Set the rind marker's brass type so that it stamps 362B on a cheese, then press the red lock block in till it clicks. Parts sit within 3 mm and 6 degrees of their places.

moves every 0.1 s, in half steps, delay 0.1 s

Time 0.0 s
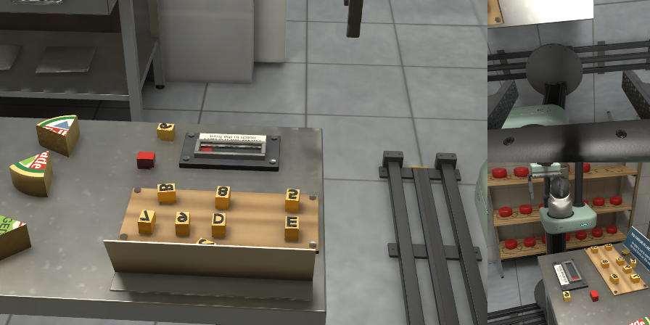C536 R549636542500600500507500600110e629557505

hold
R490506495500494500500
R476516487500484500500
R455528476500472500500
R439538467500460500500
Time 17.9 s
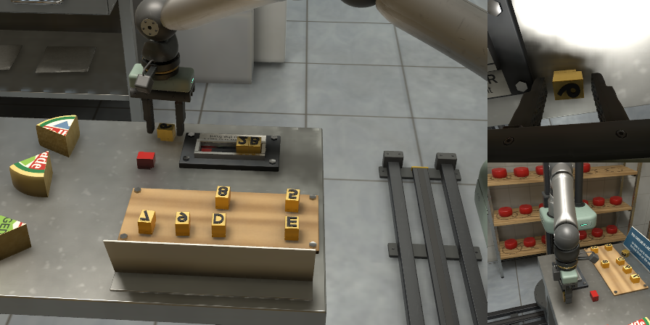C536 R467698550500600500401500515044e549609526

R500500500
hold
R500494500
R500464500
R500434500
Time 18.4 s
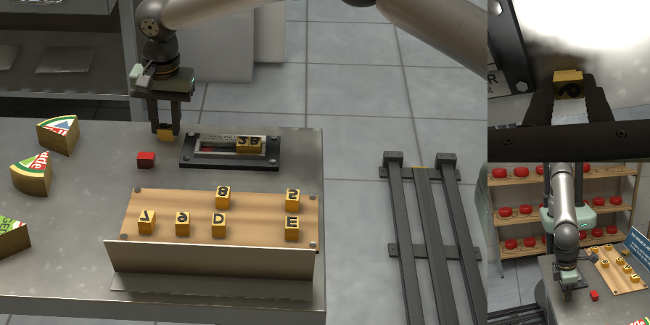C536 R467697550500600500401500515029e550609526

R500448500
hold
hold
hold
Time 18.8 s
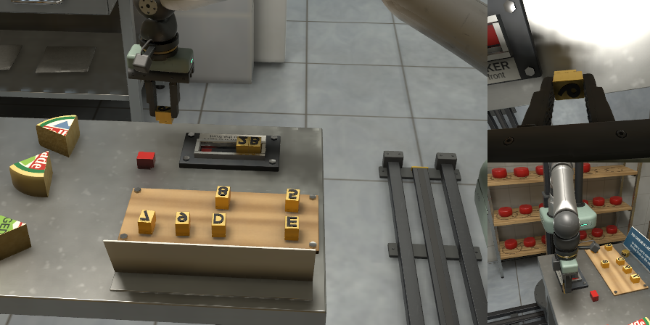C536 R467688550500600500401500515029e551606526

R509490495500512500500e506486487
R520482491500528500500e514470480
R532484482500544500500
R543494478500560500500
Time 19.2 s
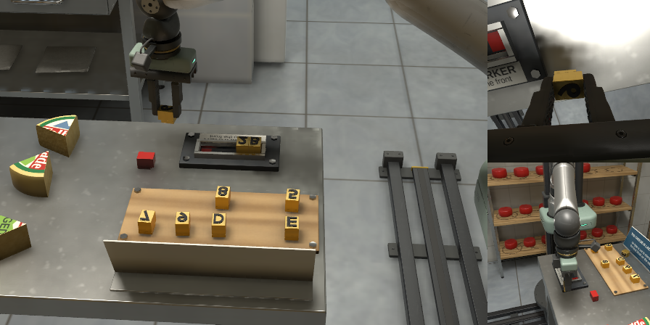C536 R469686549500600500403500526029e553603523

R552498472500572500500
R558498472500578500500
R558500472499582498500
R557500470497584499500
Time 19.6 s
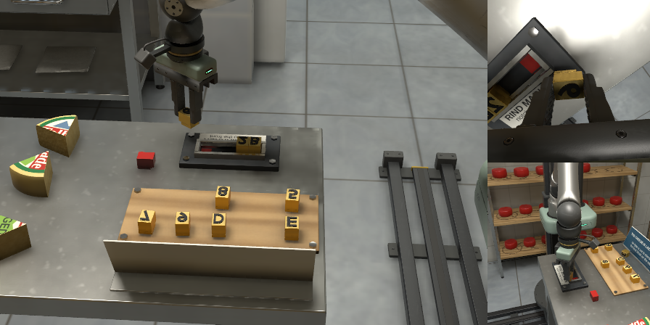C536 R480686543499600501429499571029e559591516

R557498468498582501500
R557498470500578500500
R547500476499564498500
R531502484499546498500
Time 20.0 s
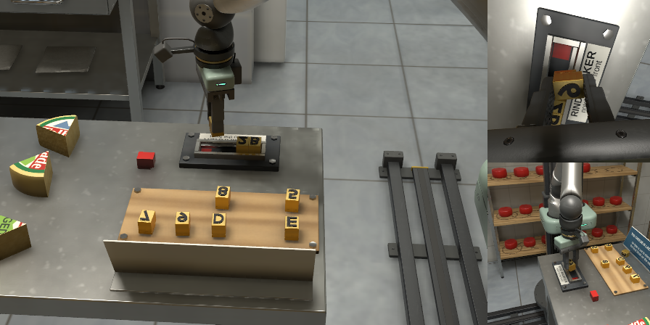C536 R493686537499600500485500599029e567582508

R516500492500526500500
R505498496500508500500
R500500500
hold
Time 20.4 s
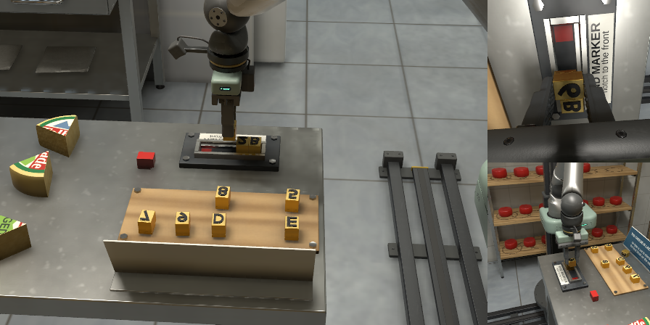C536 R498686534500600500507500600029e569580505

hold
hold
R500516500
R502534499e483512494
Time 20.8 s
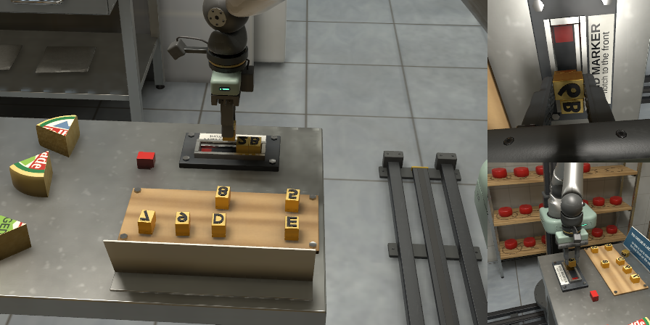C536 R497686535500600500507500600029e569580505

R500536500e483514494
R499526498
R504518500
R504512499
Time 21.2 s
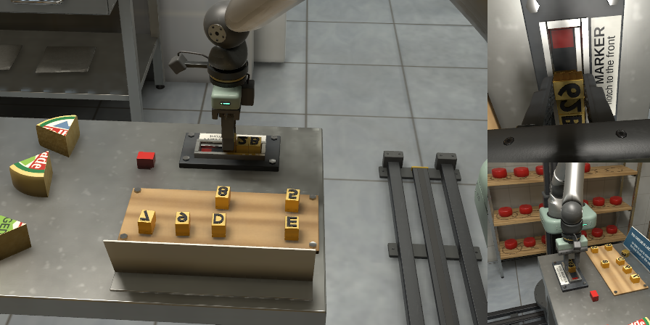C536 R498693535500600500507500600029e566583504

R502504499
hold
R502500499
hold
R502500499500500500517
hold
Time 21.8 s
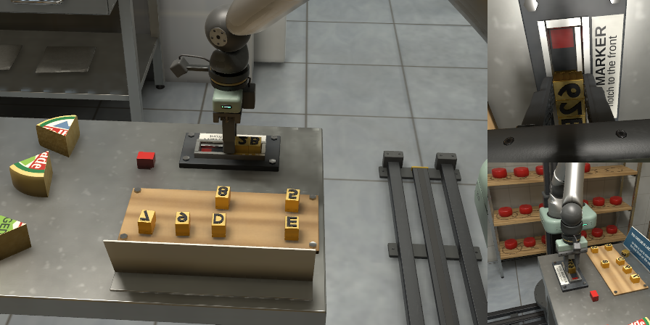C536 R498694534500600500507500600029e565583505

hold
R500500500
R500498500
R500482500
R499466498
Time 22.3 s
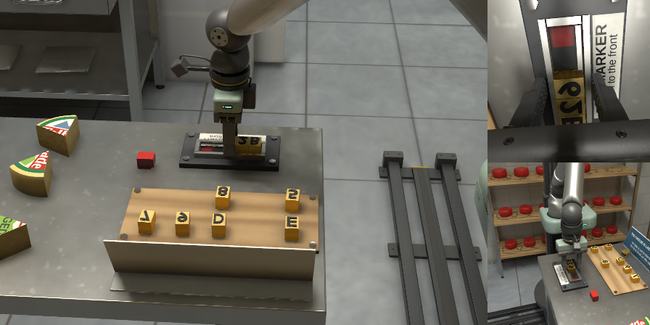C536 R498694534500600500507500600046e566583504

R503470484495508498500
R507486466487518494500
R509496437479534491500
R512498410473548484493
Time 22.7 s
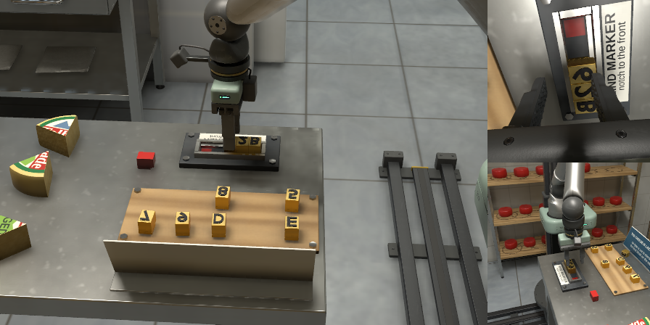C536 R499689529502600493517506598046e568581504

R515498390468556476500
R517498379464560471500
R516496377466562466500
R518496376466560459500
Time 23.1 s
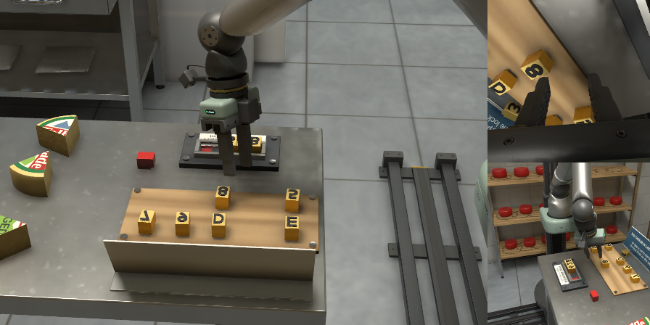C536 R502688504512593466560521577039e567582501

R516504377468558454500
R517510383470554453500
R513514403477540460500
R509514433483528470500
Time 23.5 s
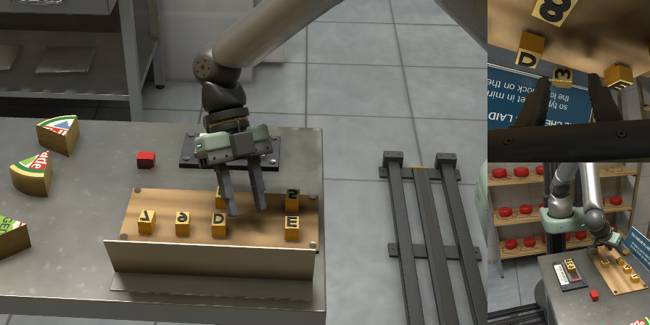C536 R506689478521577439591508541039e563586498

R504510464490514484500
R503504490498504494500
Re499502492
hold
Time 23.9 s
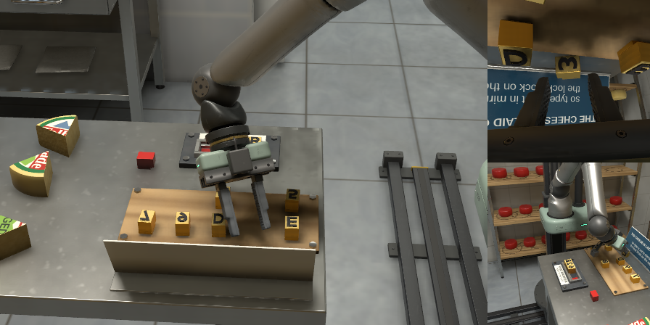C536 R507691471523571433595499532039e560589497

hold
hold
hold
R505520483500502500500
R512538468500504500500
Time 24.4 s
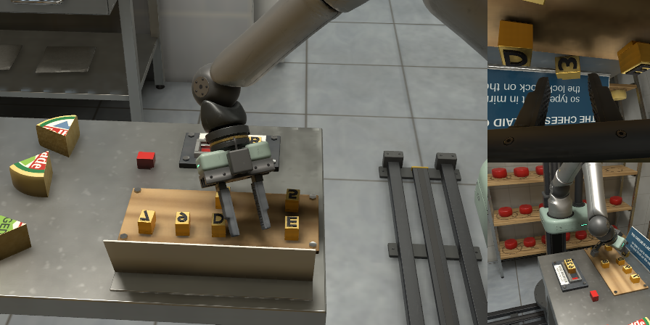C536 R507691471523571433595500532039e560589496

R511536466
R509524478
R502512489
R500504496
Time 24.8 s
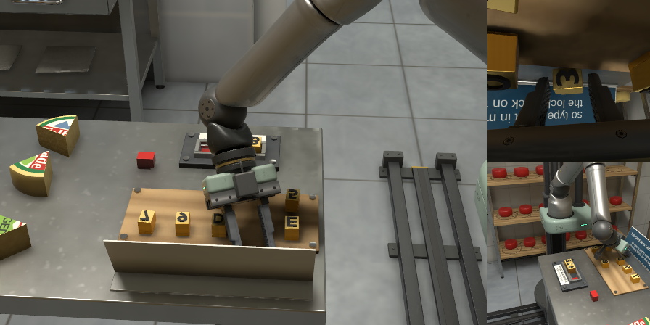C536 R509698465522571433595500531039e558591494

R500500500
R500500500500500500481
hold
hold
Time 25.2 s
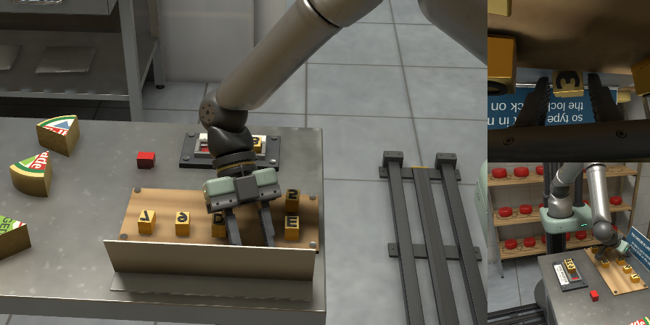C536 R509698464522571433595500531031e558592494

hold
R500494500
R500462500
R500434500
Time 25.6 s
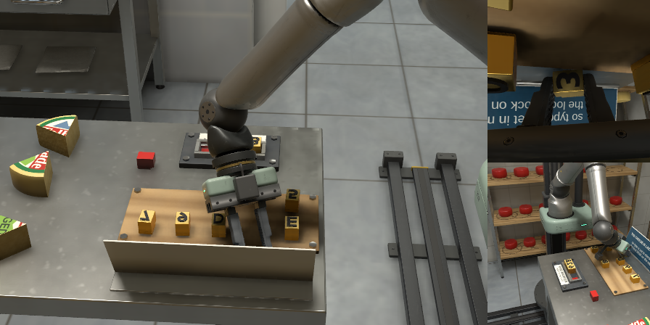C536 R509697464522571433595499531029e558591494

R501450502
hold
R500500500498500501500
hold
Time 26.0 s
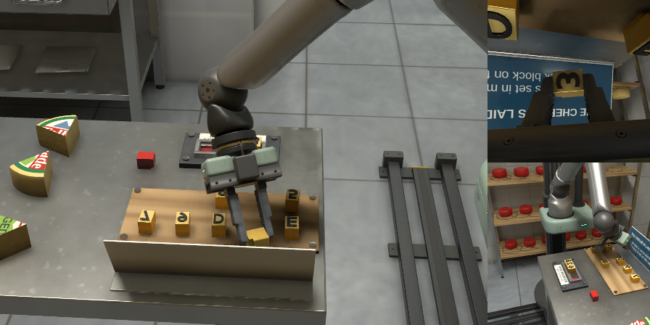C536 R509689464522571433595500531029e563586494

hold
R499488509508504493500
R497478520516508486500
R494486536530514476500
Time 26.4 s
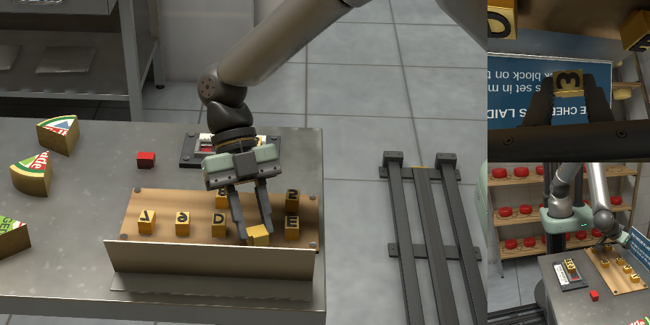C536 R509687466523573435596495528029e563586494

R492498552545522466500
R491504567560530461500
R489504581570536459500
R489504585575540462500e477540443
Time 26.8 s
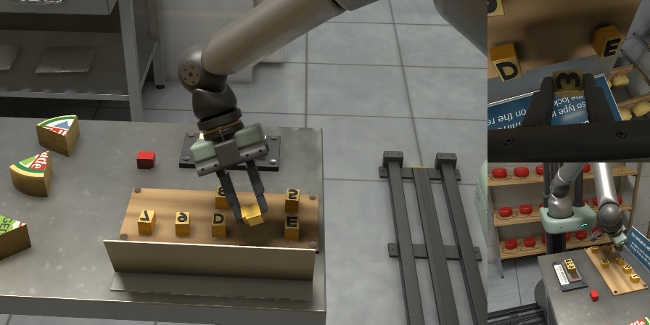C536 R507687479534585460593464502029e563587488

R489502585579542467500
R488500583582540474500
R487500586584540480500
R487504586586540485500
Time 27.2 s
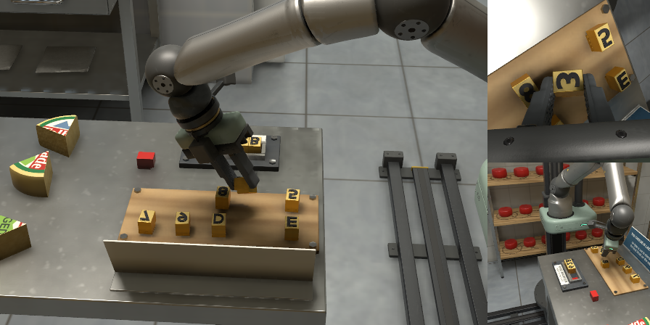C536 R505687498548588501576459449029e557598476

R488508583583536489500
R491512567568528494500
R492520548551518498500
R496532525528510500500
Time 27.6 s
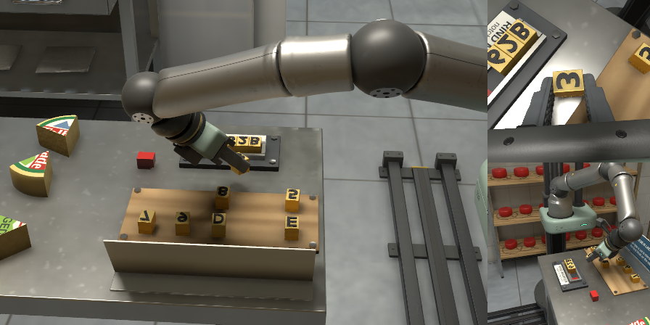C536 R502689514558574534556494418029e550614468

R499542509
R501538502502500499500
R500526500
R500514500
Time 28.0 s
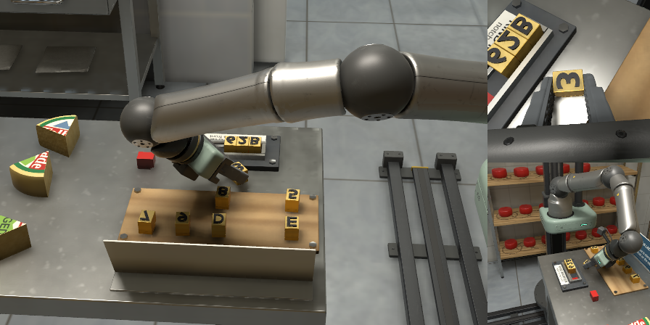C536 R502697516560570539554500416029e547622467

hold
hold
R500502500500500500510
hold
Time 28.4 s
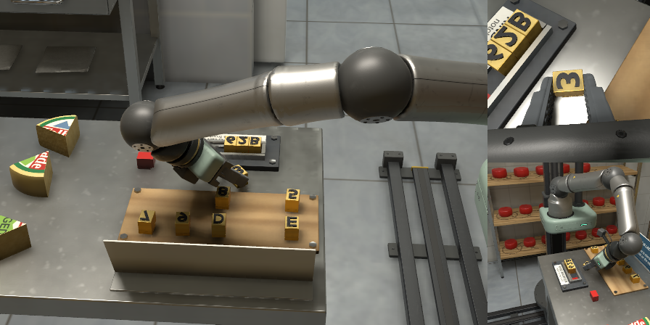C536 R502698516560570538554500416030e547623467

hold
hold
R500484500
R500458500
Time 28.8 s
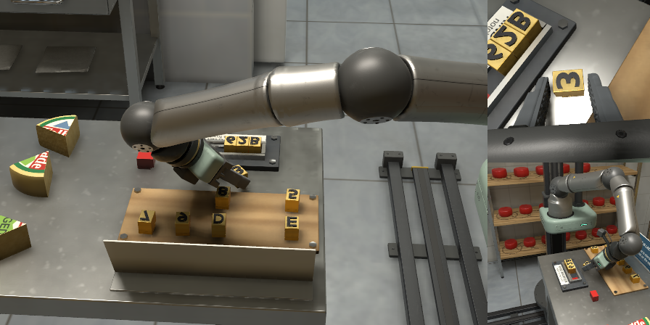C536 R502698516560570538554500416039e547624467

R502446499496500506500
R500456500492500514500
R500474500484500525507
R500496500474500539500
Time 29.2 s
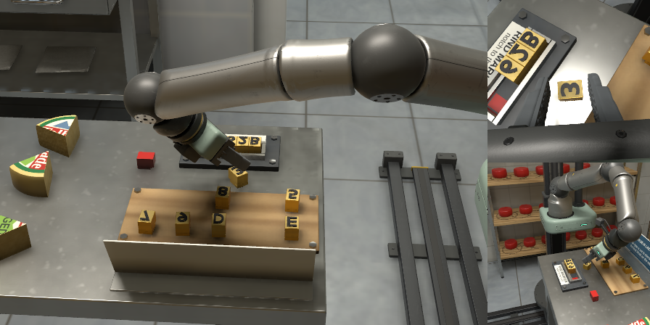C536 R502688516554577535554500416039e550615467

R500504500466500553500
R499502498461500561500e569390530
R499496498463500556500
R497492499472500545500
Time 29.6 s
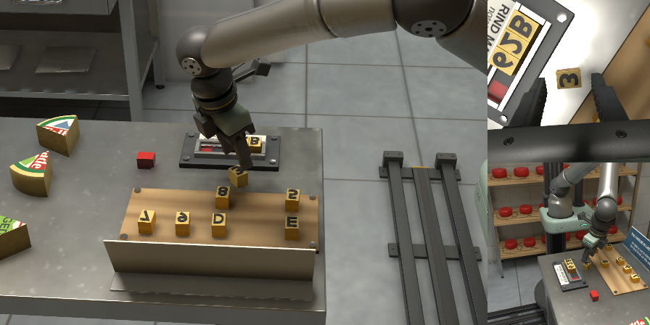C536 R502688516518598511554500416046e562594471

R496494501483500528500
R498496501492500514500
hold
hold
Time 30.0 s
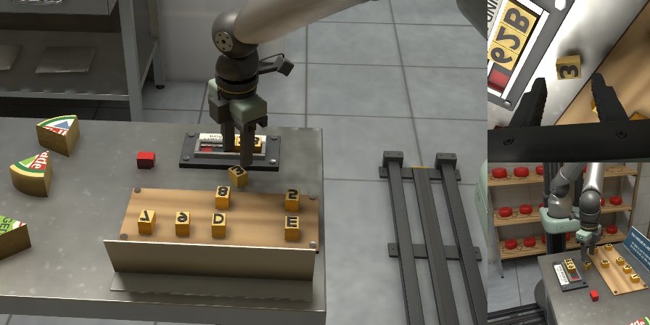C536 R501687516499600500554500416046e570583478

hold
R500528500
R499552498500498500500
R497550499
R500534500
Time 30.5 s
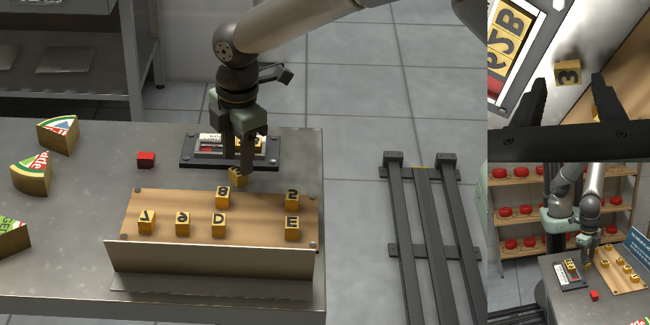C536 R501693515500600500554500416046e568585478

R500518500500500500500
hold
hold
R500500500500500500474
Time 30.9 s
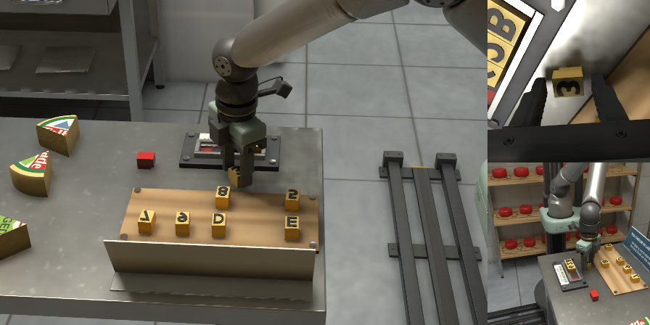C536 R501698515500600500555500416046e566587478

hold
hold
hold
R500494500
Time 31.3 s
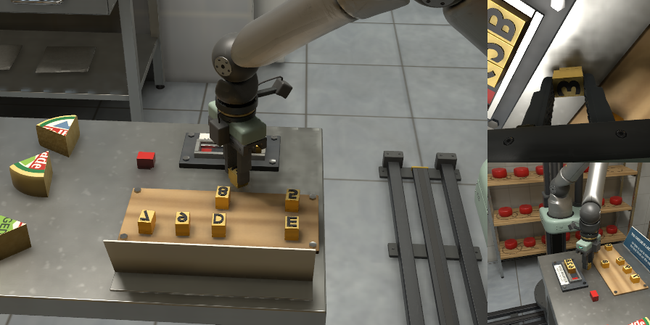C536 R501698515500600500555500416029e566587478

R500462500
R500434500
R500450500
R500484500
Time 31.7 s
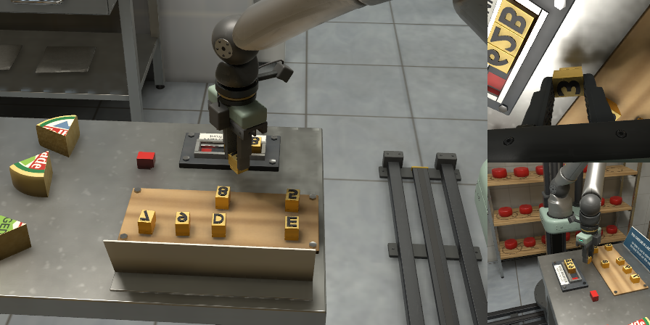C536 R501688515499600500555500416029e569584478

hold
hold
R495490510500510500500
R489482521500522500500
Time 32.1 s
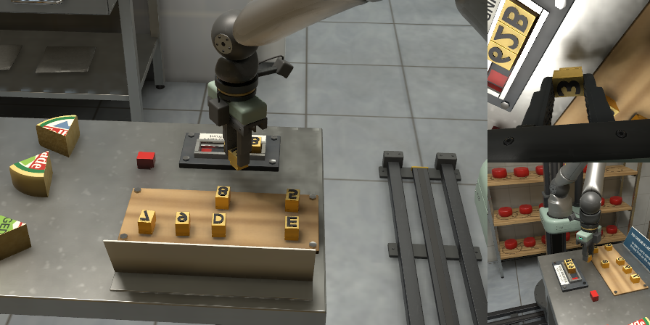C536 R501688516500600500554500416029e570583478

R482488537500534500500
R477496547500544500500
R473500559500554500500
R472500562500558500500
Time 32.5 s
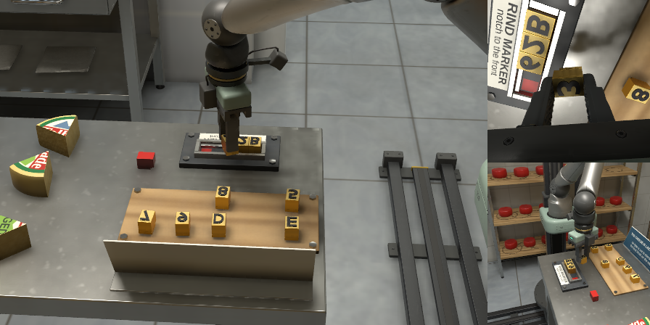C536 R497686525500600500527500404029e566586480

R476500551500550500500
R483500536500534500500
R490500519501518502500
hold
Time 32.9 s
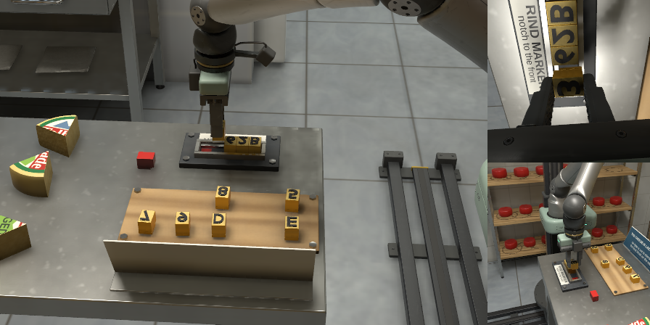C536 R492686535500600500494500400029e559593483

hold
R500518500
R500534500499500498500
R500536500
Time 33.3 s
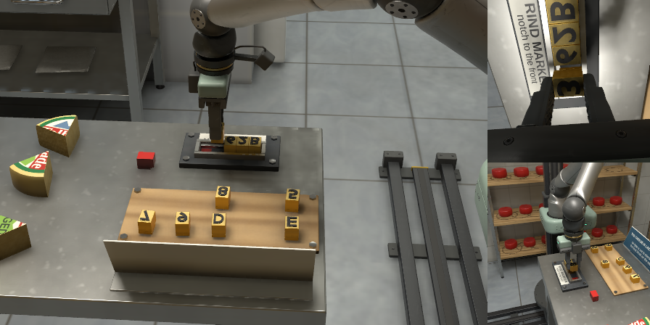C536 R492689535500600500493500400029e558594484

R500526500
R502518499
R504512500
hold
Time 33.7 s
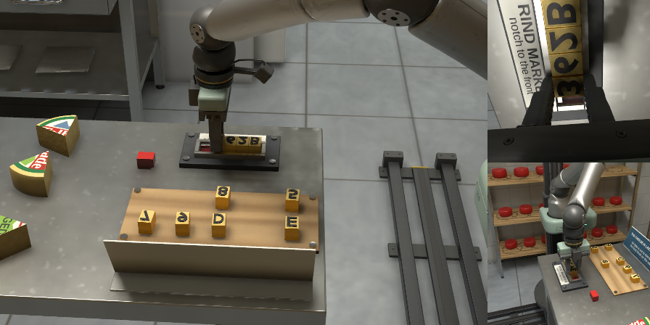C536 R492694535500600500493500400029e556596484

R502500499
hold
hold
R502500499500500500517
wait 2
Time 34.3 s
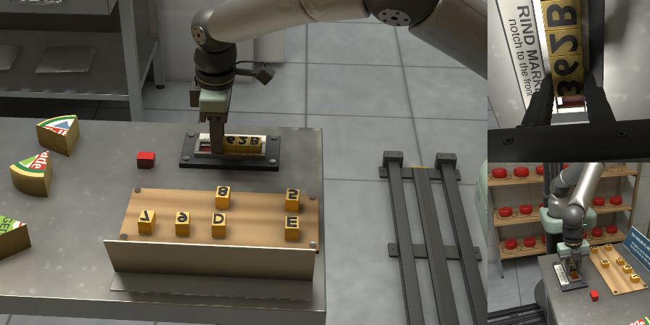C536 R492695535500600500493500400044e556596484

hold
R500490500
R500472500
R496466500500494500500
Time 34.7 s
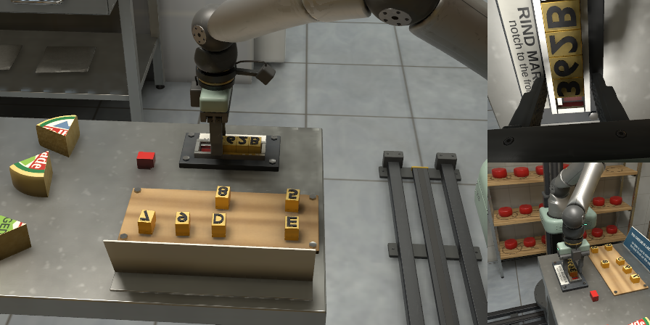C536 R492694535500600500493500400046e556596484

R489478498500484500500e500500500
R475492494500466500500
R460498491500446500500
R450500491500430500500
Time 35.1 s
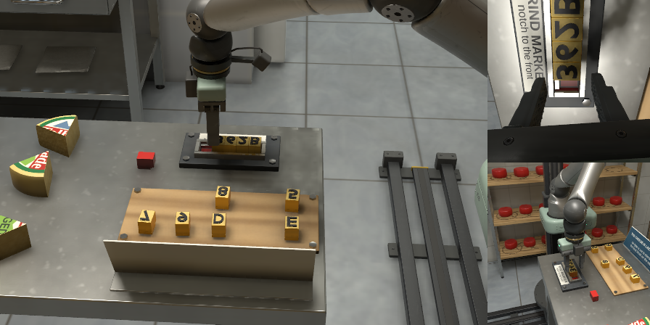C536 R489689534500600500507500400046e557595484

R443498489500420500500
R438496487500416500500
R438496487500414500500
R438496487500412500500
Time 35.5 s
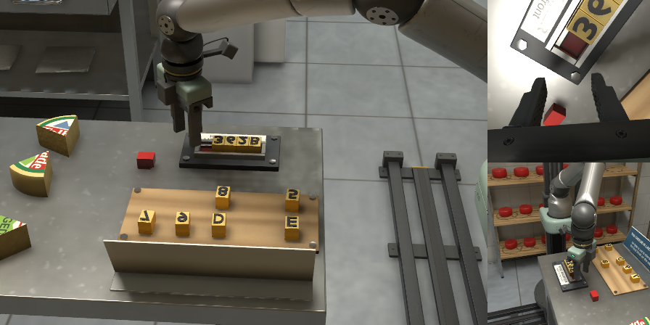C536 R477688532500600500562500421046e552600491

R438496487501414502500
R445496488501424502500
R459496492500440500500
R475498494498464501500
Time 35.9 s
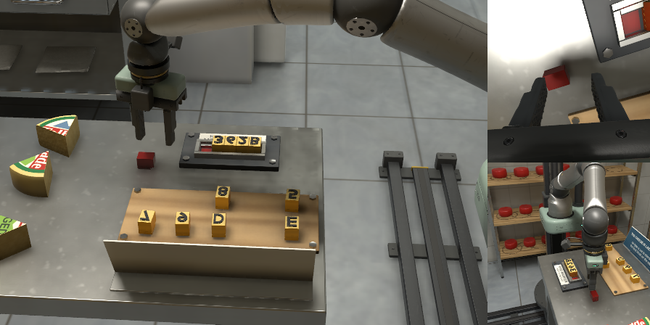C536 R464687529500600501597500474046e546608498

R489500498498486501500
hold
hold
R500526500500498500500
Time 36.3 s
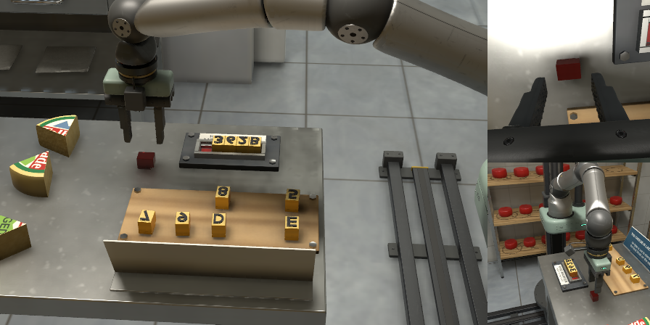C536 R460687528500600500600500491046e545612501

R500552500500496500500
R500552500
R500534500
R500518500
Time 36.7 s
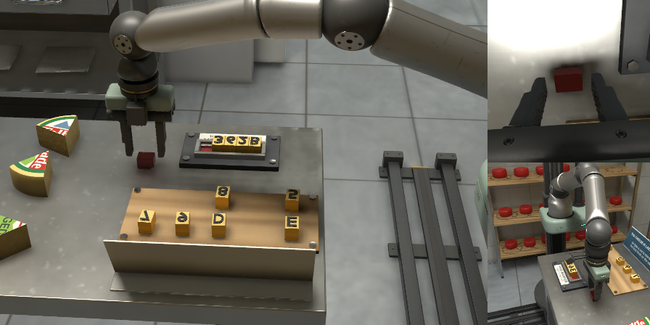C536 R460695528500600500600500493046e543614500

hold
hold
R500498500500500500474
hold
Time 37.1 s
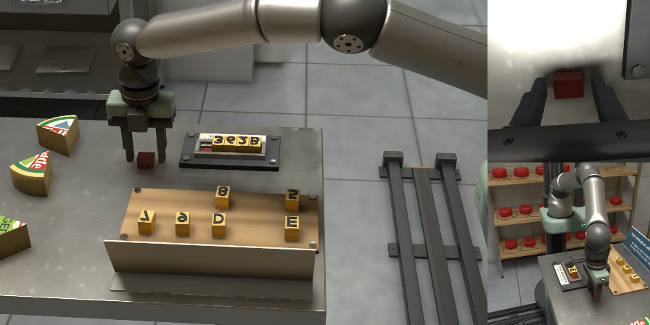C536 R460698528500600500600500493046e543615500

R500500500
hold
R500494500
R500464500
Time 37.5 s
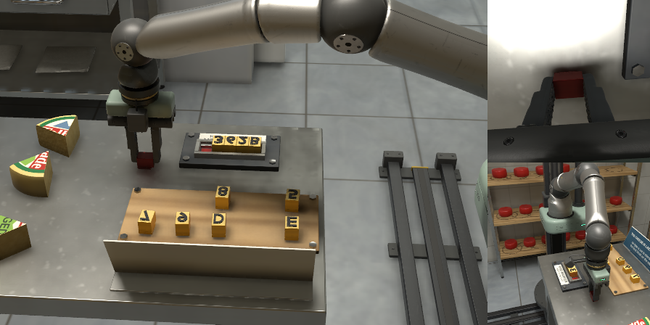C536 R460697528500600500600500493029e543615500

R500436500
R500450500
R500484500
hold
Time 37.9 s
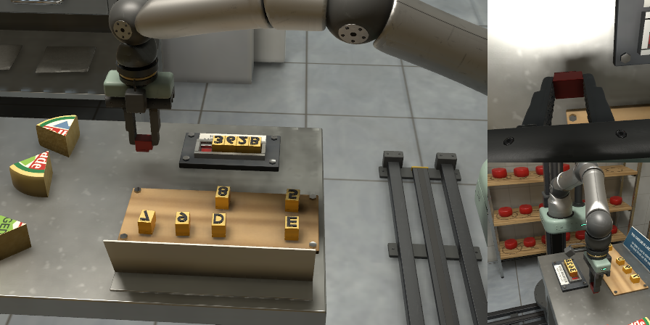C536 R460688528500600500600500493029e545612501

hold
R509490501500486500500
R517484505500470500500e512478491
R528486507500452500500e519466493
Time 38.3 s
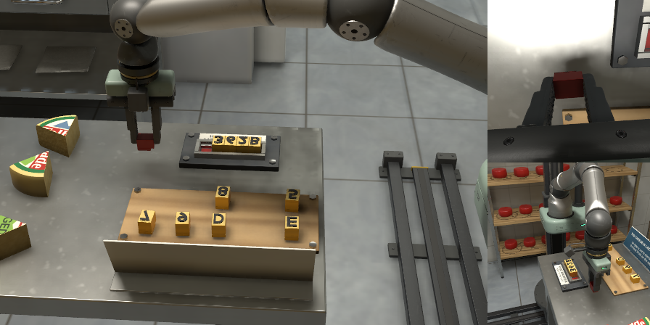C536 R462687528500600500600500500029e545610501

R538496510502436499500
R545498513500424500500
R550500514500418500500
R550500514500414500500
